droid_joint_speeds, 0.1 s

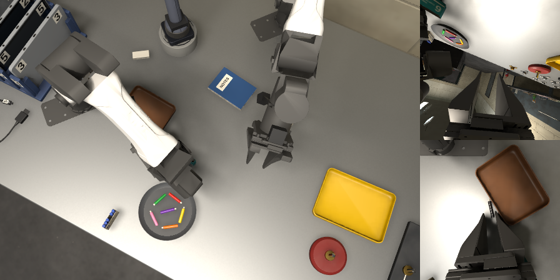R joints 26 23 113 70 82 11, 216 -189 14, -46 -7 -88, -22 97 4, 21. L joints 36 5 112 12 82 5, 411 18 121, 55 -55 -63, 62 77 -15, 34. Camera 555 -162 934, -27 13 -95, 41 91 1

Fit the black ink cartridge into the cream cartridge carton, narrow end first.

[-0.01, -0.03, 0.03, -0.01, 0.09, -0.02, 0.82, 0.00, 0.00, 0.00, 0.00, 0.00, 0.00, 0.55]
